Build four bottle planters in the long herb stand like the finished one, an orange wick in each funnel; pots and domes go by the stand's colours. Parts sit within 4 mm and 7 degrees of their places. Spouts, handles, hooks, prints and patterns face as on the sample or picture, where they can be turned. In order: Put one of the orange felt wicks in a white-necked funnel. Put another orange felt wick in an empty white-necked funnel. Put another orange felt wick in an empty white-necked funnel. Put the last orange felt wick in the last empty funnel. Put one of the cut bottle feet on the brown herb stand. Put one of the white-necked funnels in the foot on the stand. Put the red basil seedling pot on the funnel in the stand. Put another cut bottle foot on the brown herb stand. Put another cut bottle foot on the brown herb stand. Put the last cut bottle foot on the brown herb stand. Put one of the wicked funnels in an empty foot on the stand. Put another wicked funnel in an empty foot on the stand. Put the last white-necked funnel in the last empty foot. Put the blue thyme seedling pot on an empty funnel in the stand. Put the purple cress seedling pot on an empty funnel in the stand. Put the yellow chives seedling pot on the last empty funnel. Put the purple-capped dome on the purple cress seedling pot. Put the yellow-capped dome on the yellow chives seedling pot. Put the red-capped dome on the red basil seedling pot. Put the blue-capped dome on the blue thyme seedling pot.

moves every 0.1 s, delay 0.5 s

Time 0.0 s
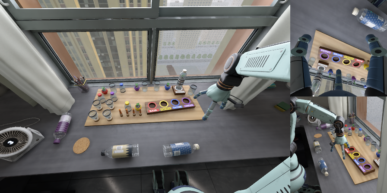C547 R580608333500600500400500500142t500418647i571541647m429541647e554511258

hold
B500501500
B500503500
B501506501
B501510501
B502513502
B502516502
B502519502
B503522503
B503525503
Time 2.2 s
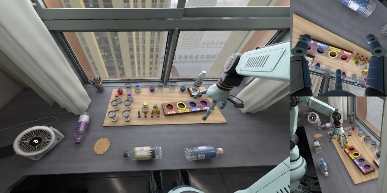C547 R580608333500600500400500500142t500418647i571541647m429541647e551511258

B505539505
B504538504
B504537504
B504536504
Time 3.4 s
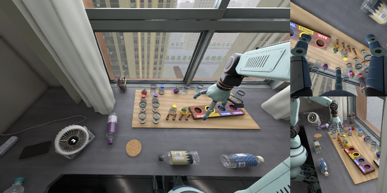C547 R580608333500600500400500500142t500418647i571541647m429541647e552510258

B502516502
B502512502
B501509501
B501506500
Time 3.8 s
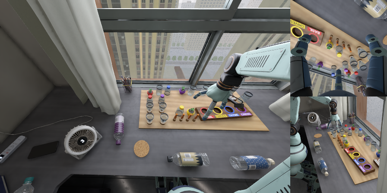C547 R580608333500600500400500500142t500418647i571541647m429541647e554510258

hold
hold
hold
hold
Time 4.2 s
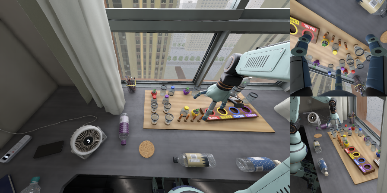C547 R581608333500600500400500500142t500418647i571541647m429541647e554510258

hold
hold
hold
R501493500t500508500i493496500m507496500
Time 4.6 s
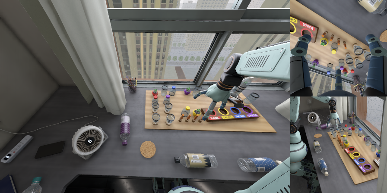C547 R580608333500600500400500500142t500418647i571541647m429541647e554510258

R502487501500499500500t500512500i490494500m510494500
R507492503500495500500t500511500i490495500m510495500
R514504507500491500500t500508499i491495499m509495499
R521521510500488500500t500506500i491495500m509495500
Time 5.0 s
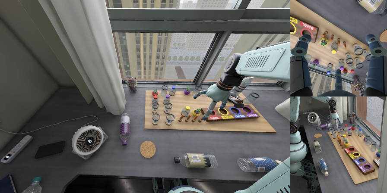C547 R580608333500600500400500500142t500418647i571541647m429541647e554510258

R525534513500485500500t500505500i491494500m509494500
R527543513500484500500t500506500i490494500m510494500
R526546512500484499500t500507500i490494500m510494500
R522544510500486499500t500508500i490494500m510494500
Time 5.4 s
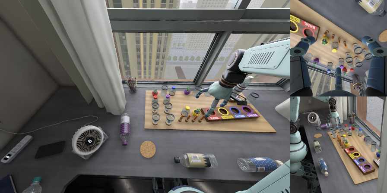C547 R582605334500600500400500497126t500429647i561535647m439535647e554510258

R517541508501489499500t500508500i490494500m510494500
R511531505501494499500t500508500i490494500m510494500
R505520502501497500500t500508500i490494500m510494500
R502510501t500509500i489494500m511494500
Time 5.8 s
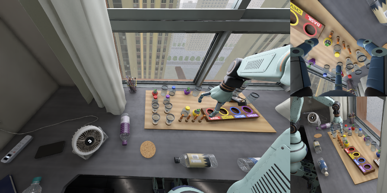C547 R592618339499600500403499476104t500436647i551529647m449529647e560515269

R501504500500499500500t500511500i489494500m511494500
R500500500t500512500i489494500m511494500
Rt500512500i489494500m511494500
Rt500512500i495497500m505497500
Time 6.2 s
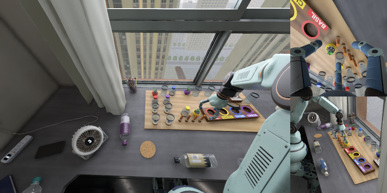C547 R599635342500600499408500461080t500446647i539522647m461522647e566522280

Rt500513500i495497500m505497500
Rt500513500i497498500m503498500
Rt500502499i495497498m505497498
R499502501t500504498i491495496m509495496
